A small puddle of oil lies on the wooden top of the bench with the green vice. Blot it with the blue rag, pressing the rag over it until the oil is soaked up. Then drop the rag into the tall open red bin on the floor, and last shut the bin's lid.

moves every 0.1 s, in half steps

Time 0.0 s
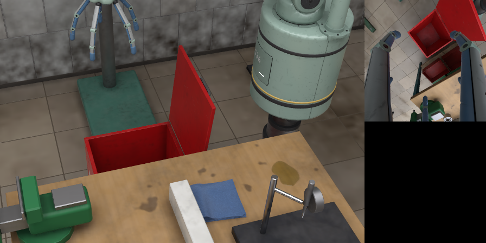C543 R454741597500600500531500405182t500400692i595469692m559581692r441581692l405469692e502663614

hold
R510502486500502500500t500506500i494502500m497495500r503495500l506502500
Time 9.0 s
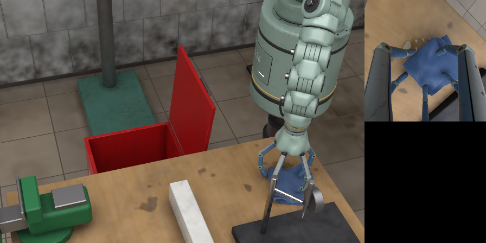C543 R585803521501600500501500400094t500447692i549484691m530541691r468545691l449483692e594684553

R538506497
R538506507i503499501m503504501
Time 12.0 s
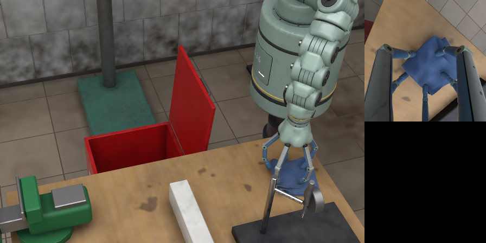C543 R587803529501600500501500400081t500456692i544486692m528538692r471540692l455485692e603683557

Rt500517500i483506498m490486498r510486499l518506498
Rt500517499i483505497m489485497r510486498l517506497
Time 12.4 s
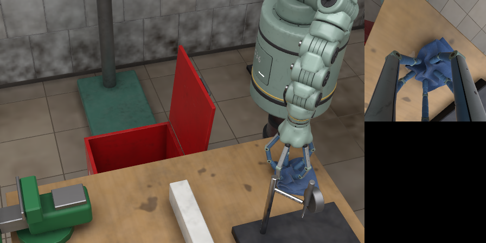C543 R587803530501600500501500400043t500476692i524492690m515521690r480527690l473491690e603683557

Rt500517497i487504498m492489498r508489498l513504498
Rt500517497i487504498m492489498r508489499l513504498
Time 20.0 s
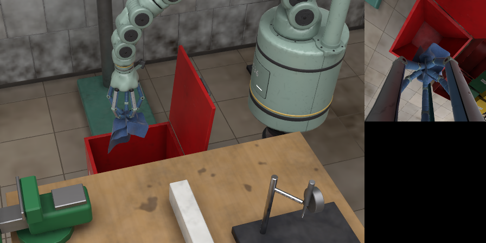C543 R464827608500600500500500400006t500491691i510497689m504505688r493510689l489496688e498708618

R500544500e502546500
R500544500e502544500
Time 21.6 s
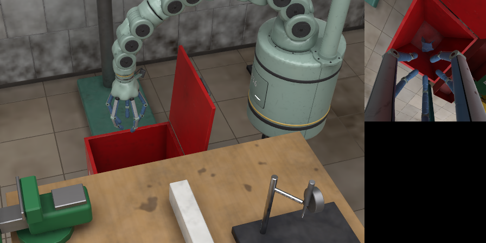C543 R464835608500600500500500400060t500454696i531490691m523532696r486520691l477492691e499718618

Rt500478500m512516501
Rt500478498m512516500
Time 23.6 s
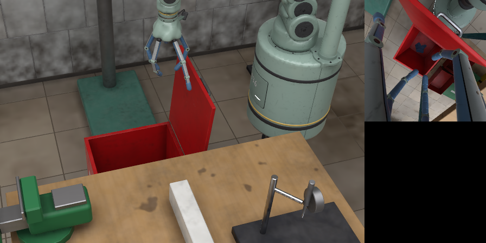C543 R499783620498600499500499400181t500364673i535489692m576605676r486520691l477492691e534666621

R607492536t500494496
R609500536t500497497
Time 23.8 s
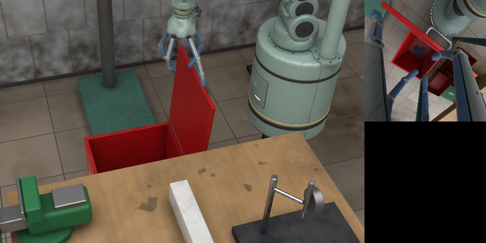C543 R510783623497600499500499400182t500361671i535489692m576605676r486520691l477492691e542663624

R607502536t500499499
R605504536
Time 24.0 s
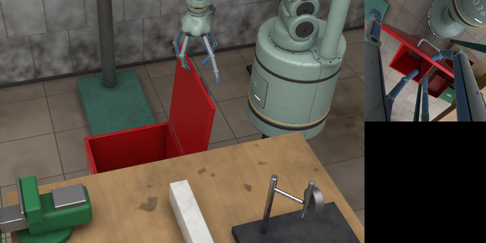C543 R521783627498600499500499400182t500361671i535489692m576605676r486520691l477492691e549660627

R591504532
R574502525
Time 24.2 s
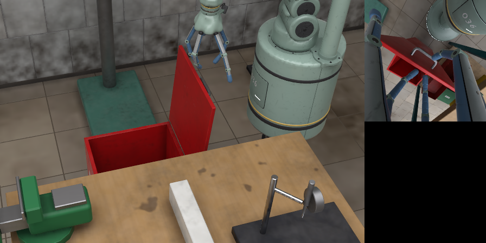C543 R531784630498600500500500400182t500361671i535489692m576605676r486520691l477492691e556659630

R550502517
R522500508502500496500
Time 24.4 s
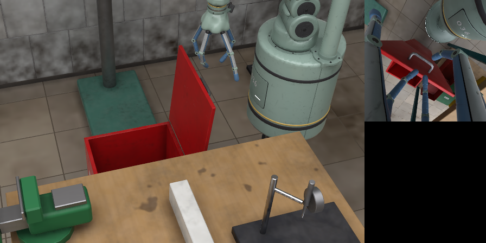C543 R535783631498600500500500400182t500361671i535489692m576605676r486520691l477492691e560658631

hold
hold
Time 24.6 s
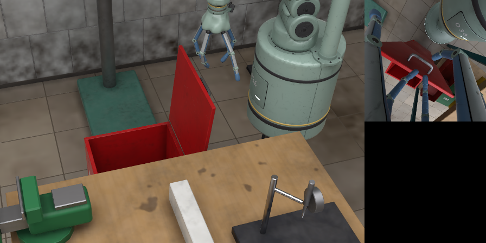C543 R535784631500600500500500400182t500361671i535489692m576605676r486520691l477492691e560658631

hold
R498526498
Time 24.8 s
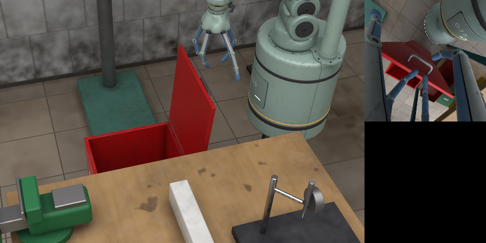C543 R535784631500600501500501400182t500361671i535489692m576605676r486520691l477492691e560658631

R494552496
R488568494
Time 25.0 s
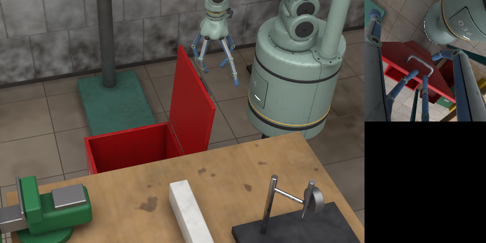C543 R534791631500600501500501400182t500361671i535489692m576605676r486520691l477492691e555662631

R476564492498498504500
R458546485496498508500
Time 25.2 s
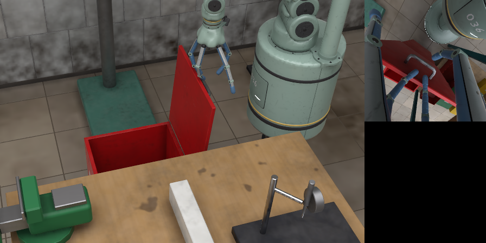C543 R531797630500600500501500400182t500361671i535489692m576605676r486519691l478493691e548667630

R442526481496500512500
R432520477496500516500r499502501l497499501
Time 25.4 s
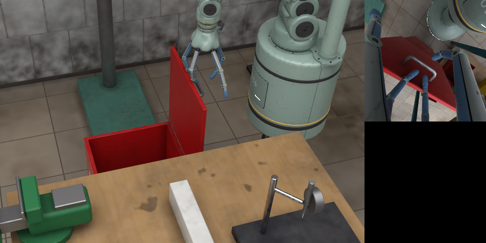C543 R525799628496600499501499400182t500361671i535489692m576605676r486519691l478493691e544670630

R428522477494500520500r498503501l495498502
R436534479494500520500r497504502l494498503
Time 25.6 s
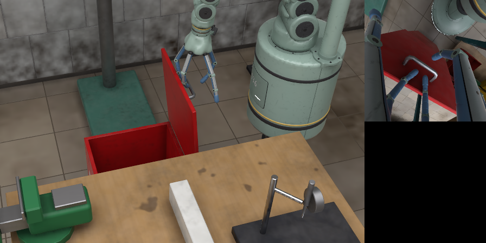C543 R517802625489599496501496400182t500361671i535489692m576605676r485521692l475492692e541672630

R446544483494500520500r500501500
R460548485494500518500l497499501
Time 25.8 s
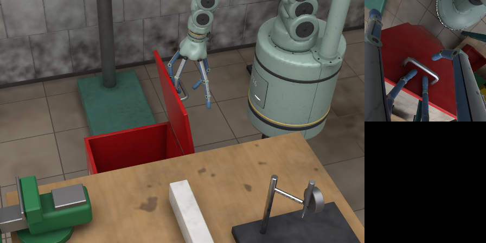C543 R512807623483598495501495400182t500361671i535489692m576605676r484522692l473491694e537677630

R472544491494500516500r502498499l501500499
R484526496l504501497
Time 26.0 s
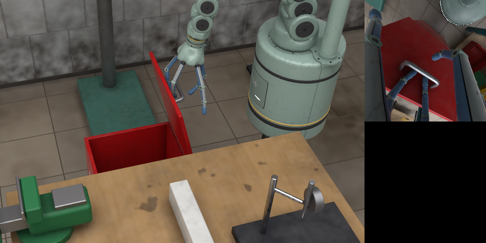C543 R509811622479597493502493400182t500361671i535489692m576605676r485521692l474491693e533682632

Rl505502497
R500502500500500502500l505502497
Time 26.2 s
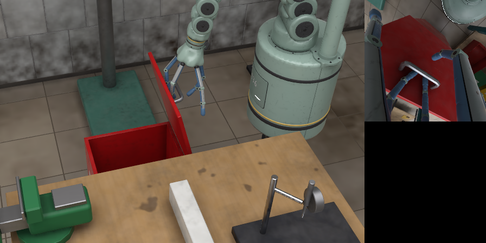C543 R508811622478597492502493400182t500361671i535489692m576605676r485521692l477493690e532683632

R502500500l502501499
Rl499500501
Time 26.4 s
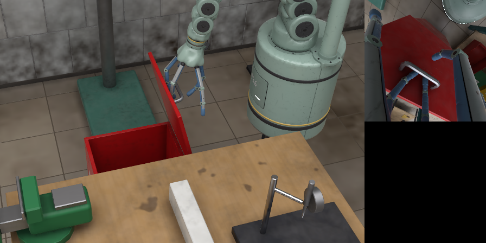C543 R508811622477597493502493400182t500361671i535489692m576605676r485520692l479493690e533683632

hold
Ri489504500r506492500l507502502
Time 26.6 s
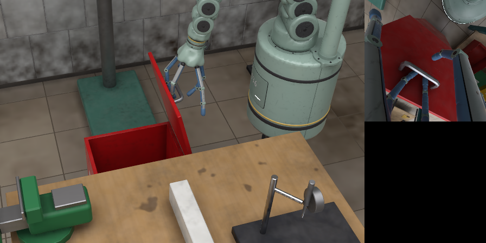C543 R508811622477597493502493400182t500361671i534489692m576605676r485520692l477493691e533683632

Ri490503501r507491499l510503500
Ri490503501r507490499l511504499
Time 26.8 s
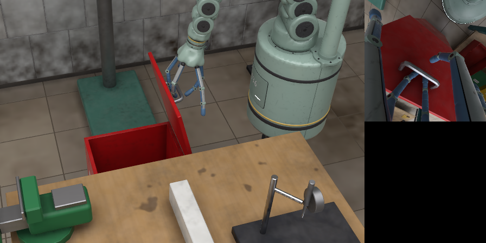C543 R508811622477597493502493400178t500361671i526492692m576605676r491513691l485495691e533683632

Ri489504499r508489497l513504497
Ri488504498r508490497l513504497
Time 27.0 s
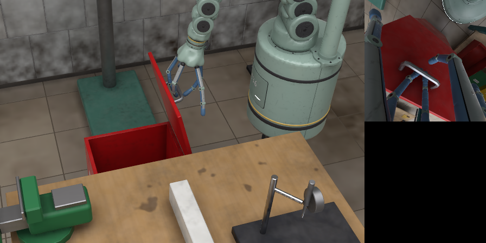C543 R508811622477597493502493400174t500361671i520494692m576605676r494508690l490497690e533683632

Ri487504498r508489497l513504497
R502500500t500499499i488504498r508489496l513504496
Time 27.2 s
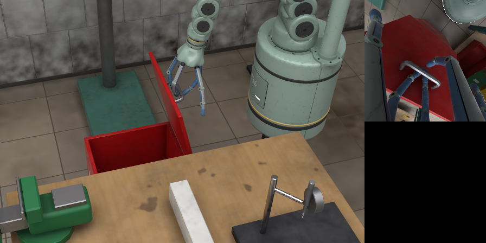C543 R508811622477597493502493400172t500361671i512496691m576605676r496506691l493498691e533683632

Ri488504497r506491496l510503496
Rt500498499i491503498r505494497l507502497
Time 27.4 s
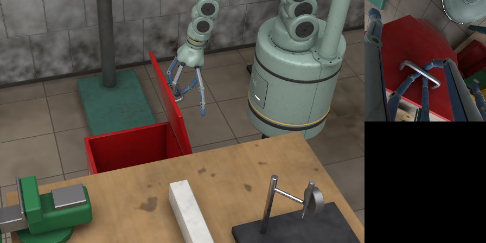C543 R508811622477597493502493400172t500360670i505498689m576605676r496506691l494498691e533683632

Rr504495497l506502497
Ri496501499
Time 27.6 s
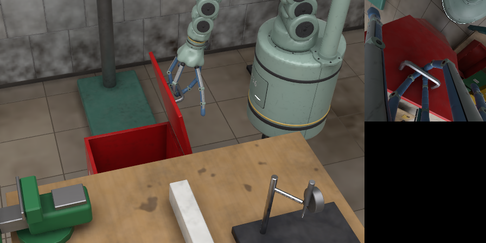C543 R508811622477597493502493400173t500359669i504499689m576605676r496506691l493498691e533683632

Rt500502501
Rt500502501
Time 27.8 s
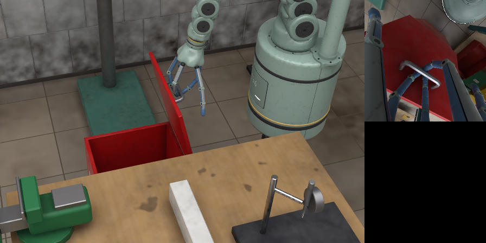C543 R508811622477597493502493400172t500360670i504499689m576605676r496506691l493498691e533683632

Rt500501500
R490502498t500498499
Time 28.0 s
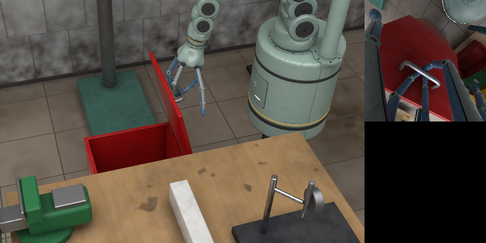C543 R508812622477597493502493400172t500361670i504499689m576605676r496506691l493498691e533683632

R474504491498502502500
R456508485498502506500l506502497
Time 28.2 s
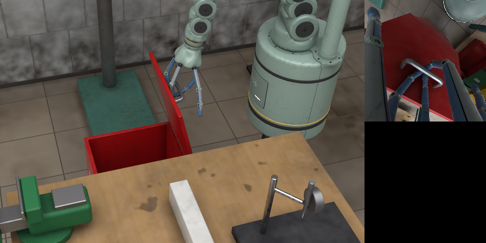C543 R505812621477597492501492400173t500359669i504499689m576605676r496506691l493498691e531684632

R442510481498500506500t500503502l507502497
R430514477498500508500r508490494
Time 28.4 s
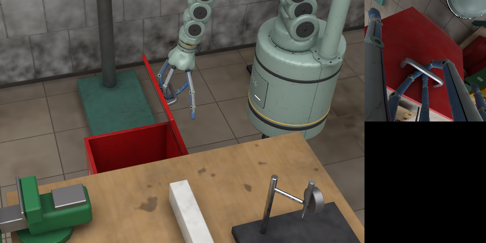C543 R499813619475596492502492400172t500361671i504499689m576605676r496506691l493498691e529685630

R424520474498500508500t500501501r510486492
R419530472498500510500t500497498r506491495
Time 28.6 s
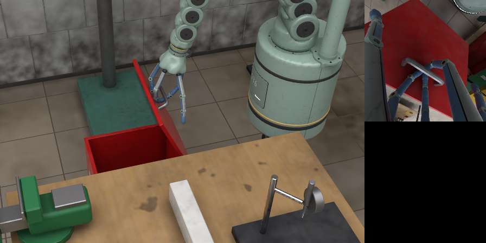C543 R490816616473596491502491400171t500361671i504499689m576605676r496505690l493498691e525688628

R413538472496500510500t500498498r504494497l509503496
R411546472496500510500t500502501r504495498l507502497
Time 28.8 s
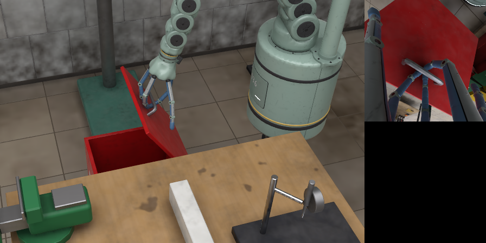C543 R481820613471595490502490401172t500359670i504499689m576605676r496505690l493498691e519693626

R415552472496500512500t500502501
R421560472t500499499r504495497l506502497
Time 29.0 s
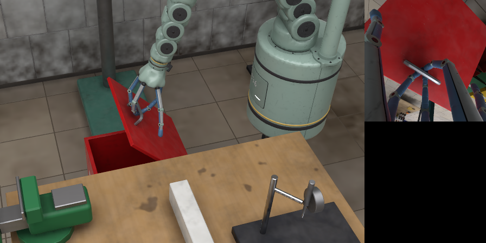C543 R472826610468594489502489401171t500361671i504499689m576605676r496506691l493498691e514700625

R424564476498500510500t500497498
R430572479
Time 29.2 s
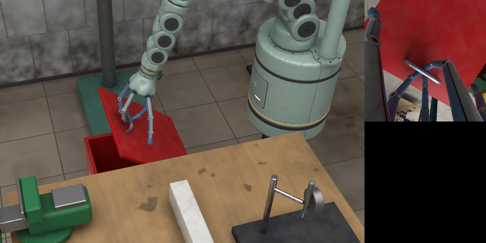C543 R464833608466593489503489401173t500358669i504499689m576605676r496506690l493498691e509708623

R436578479
R440580479t500502501
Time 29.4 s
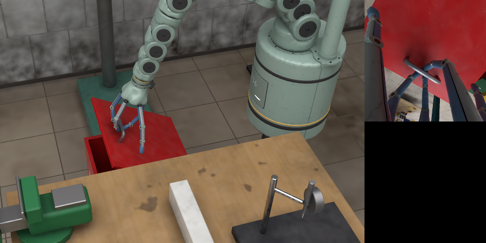C543 R457841605466593488503489401173t500358669i504499689m576605676r496506690l493498691e505717621

R446584479498500504500e480598478
R456584485e493600474
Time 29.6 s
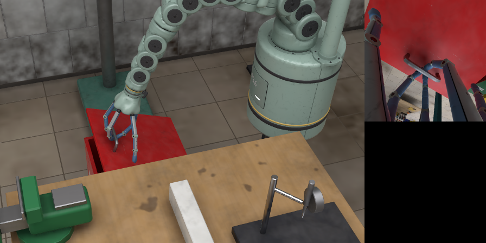C543 R452850603466593487502488401172t500360670i504499689m576605676r496506690l493498691e502727619

R464578493t500498499i495502497
R472568495t500499500
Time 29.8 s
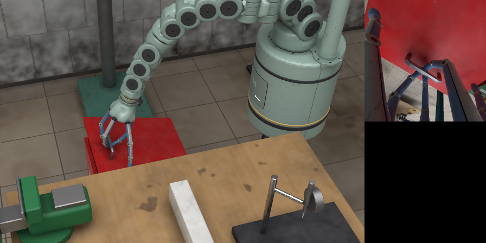C543 R449858603466593488503488401173t500359669i503499689m576605676r496506690l493498691e502737616

R478560492i496501498
R484550492t500503502i497501499
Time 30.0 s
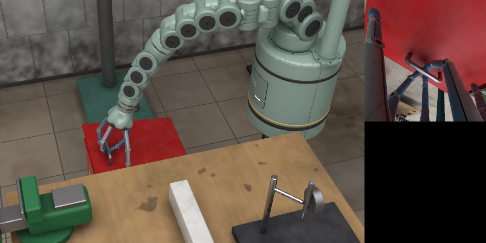C543 R446865602466593488502488401173t500359670i504499689m576605676r496506690l493498690e501745614

R490540494i494502498
R492530494t500501500i491503496
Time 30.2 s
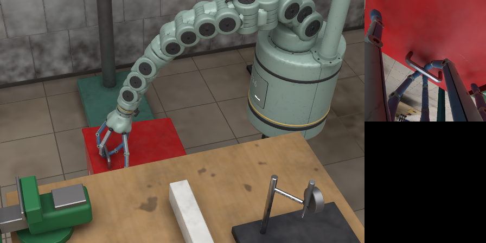C543 R445869602465593488503488401171t500361671i504499690m576605676r496506690l493498690e501750613

R494522496t500497498i487504494
R496512496i485505492
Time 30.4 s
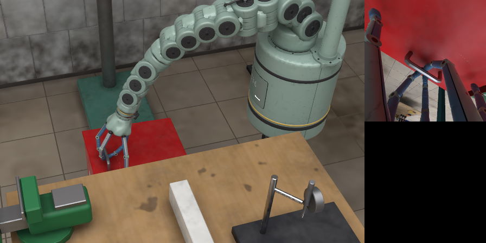C543 R445871601465593488503488401173t500359670i503499689m576605676r496506690l493498690e501754612

R496506498t500499499i484505491
R496506500t500503502i484505491
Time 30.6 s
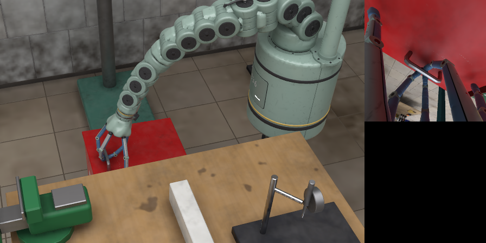C543 R445872601465593488503488401173t500359670i502499688m576605676r495506690l493498690e501755612

R496506500t500502501i484505491
R498506500t500499499
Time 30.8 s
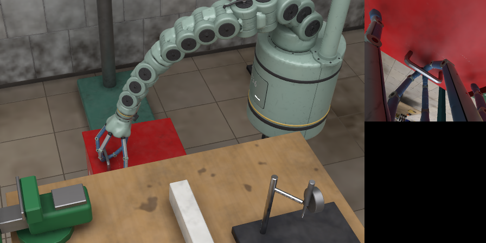C543 R444872601465593488503488401172t500361671i501500688m576605676r495506690l493498691e501755612

R498508500i485505492
R498508500
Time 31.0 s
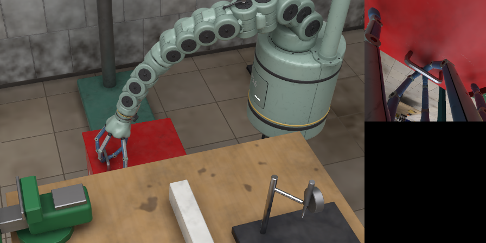C543 R444873601465593488502488401173t500359669i501500688m576605676r495506690l492498691e501756612

R500508500i495502497
R498506500t500499500i498501499
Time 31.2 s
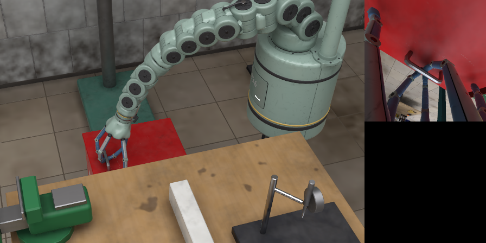C543 R444874601465593488502488401173t500359669i502500688m576605676r495506690l493498691e502757612

R498508500i499500500
Rt500501500
